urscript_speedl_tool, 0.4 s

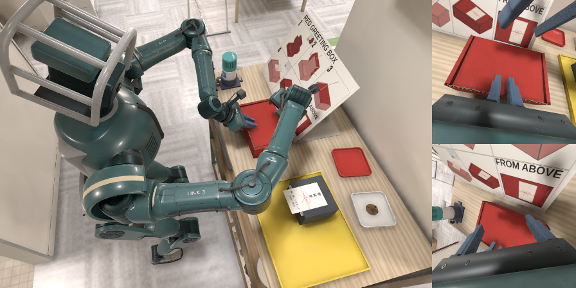R 218 744 610, 3 87 49, 70 33 -63, 90. L 118 803 604, 73 66 19, 25 0 -97, 14. Base. Camera 878, -2 84 54, 100 2 0

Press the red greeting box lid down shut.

speedl(in_tool([-0.101, 0.084, -0.083, -0.41, -0.03, -0.58]), a=5) # right
rq_move(67) # right
speedl(in_tool([0.044, -0.005, -0.033, -0.05, -0.03, 0.06]), a=5) # left
rq_move(223) # left
set_base([0.000, 0.000, 0.000])
